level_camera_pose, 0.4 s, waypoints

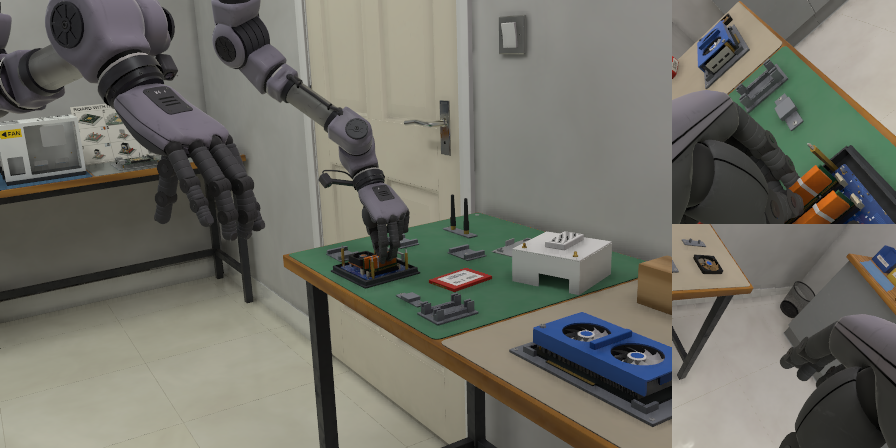R -146 172 693, 0 100 0, 85 0 -53, 96, tips 15 -12 123, 26 105 124, 5 106 125, -16 106 122, -40 102 103. L 62 427 1323, 3 100 -1, -42 2 91, 0, tips 15 -42 123, 21 -56 125, 5 -54 125, -12 -43 56, -28 -40 51. Base. Camera 475, -2 26 96, 100 7 0
R464543423500600500585500447096t500500500i500500500m500500500r500500500l500500500 L516607581503600499458502591000t500500500i500500500m500500500r500500500l500500500 B500500500

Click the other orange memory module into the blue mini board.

L516605581503600499458502591000t507460474i498524488m500522486
